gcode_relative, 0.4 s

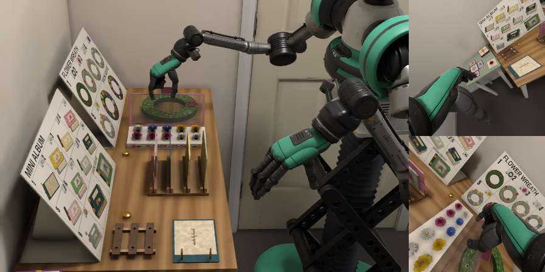R 561 -298 140, 0 1 -100, 99 15 0, 34, tips 15 13 125, 15 80 126, 6 43 74, -10 41 66, -21 39 59. L 360 474 326, 0 0 -100, -100 0 0, 96, tips 15 12 123, 21 -106 124, 4 -106 125, -13 -107 122, -28 -104 102. Base. Camera 630 1263 924, -12 -85 -52, -99 12 3

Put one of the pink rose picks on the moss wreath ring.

T1 G91 G1 X21.0 Y47.7 Z-31.3 A-0.1 B-0.4 C14.4 S33.7
